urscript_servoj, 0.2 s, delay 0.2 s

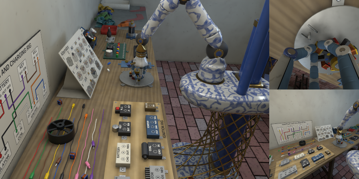R joints 6 32 -9 117 5 30 62, 456 -108 49, 0 -4 -100, 18 -98 4, 9, tips 0 -4 145, 15 8 148, -15 9 148. Torso joints 583. Base. Camera 533 1188 743, -4 -86 -52, -100 1 5
servoj([0.1124, 0.5669, -0.1544, 2.0422, 0.0843, 0.5263, 1.0772])
rq_move(238)
set_thumb([0.000, -0.004, 0.145])
set_index([0.015, 0.008, 0.148])
set_middle([-0.015, 0.009, 0.148])
set_torso([0.583])
set_base([0.000, 0.000, 0.0000])

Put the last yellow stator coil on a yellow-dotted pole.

servoj([0.1250, 0.5726, -0.1543, 2.0308, 0.0844, 0.5315, 1.0650])
rq_move(255)
set_thumb([0.000, -0.002, 0.144])
set_index([0.003, 0.005, 0.142])
set_middle([-0.003, 0.006, 0.142])
set_base([0.000, 0.000, 0.0001])
